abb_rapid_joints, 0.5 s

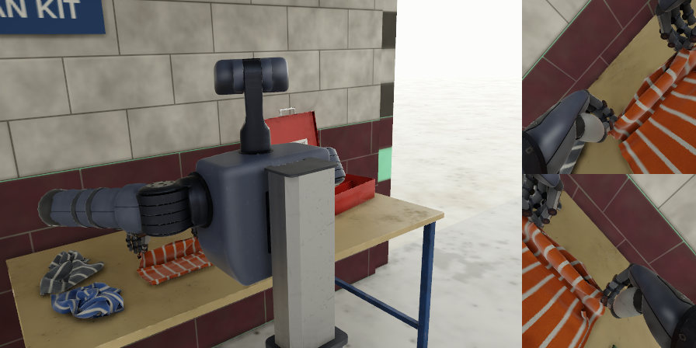R joints 59 36 -78 95 21 -55 58, 635 -117 75, 24 -1 -97, 95 23 23, 0, tips 16 44 122, 19 59 126, 4 56 125, -12 51 122, -28 53 109. L joints 84 31 -113 93 25 -46 83, 640 96 74, 23 0 -97, -94 26 -23, 0, tips 16 -49 121, 23 -57 126, 4 -54 125, -12 -49 122, -28 -50 109. Torso joints 732. Base. Camera -733 539 697, 79 -56 -25, -58 -81 -4
T_ROB_R: MoveAbsJ [59.2,36.0,-77.6,95.0,21.4,-55.5,58.1], vmax, fine, tool0;
T_ROB_R: g_MoveTo 0.0;
T_ROB_R: Set_thumb [16.4,43.8,122.3];
T_ROB_R: Set_index [19.2,58.8,126.0];
T_ROB_R: Set_middle [3.9,55.7,124.9];
T_ROB_R: Set_ring [-12.3,50.5,121.7];
T_ROB_R: Set_little [-27.5,52.7,108.9];
T_ROB_L: MoveAbsJ [84.2,31.2,-112.7,92.7,25.2,-45.6,83.1], vmax, fine, tool0;
T_ROB_L: g_MoveTo 0.0;
T_ROB_L: Set_thumb [15.8,-49.1,120.6];
T_ROB_L: Set_index [23.3,-56.5,126.0];
T_ROB_L: Set_middle [3.9,-54.0,124.9];
T_ROB_L: Set_ring [-12.0,-49.0,122.0];
T_ROB_L: Set_little [-27.5,-50.4,109.2];
Set_torso [732.1];
Set_base [0.0,0.0,0.0];

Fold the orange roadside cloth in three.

T_ROB_R: MoveAbsJ [53.3,38.2,-77.0,101.5,8.0,-56.6,65.2], vmax, fine, tool0;
T_ROB_R: g_MoveTo 0.3;
T_ROB_R: Set_thumb [19.0,67.7,110.2];
T_ROB_R: Set_index [19.6,39.6,118.0];
T_ROB_R: Set_middle [4.5,47.1,120.8];
T_ROB_R: Set_little [-27.5,52.6,108.9];
T_ROB_L: MoveAbsJ [78.9,34.2,-110.7,99.6,9.6,-51.7,90.1], vmax, fine, tool0;
T_ROB_L: Set_thumb [18.7,-68.1,110.1];
T_ROB_L: Set_index [19.6,-38.4,117.7];
T_ROB_L: Set_middle [4.9,-46.7,121.0];
T_ROB_L: Set_ring [-12.0,-48.9,122.0];
T_ROB_L: Set_little [-27.4,-50.4,109.2];
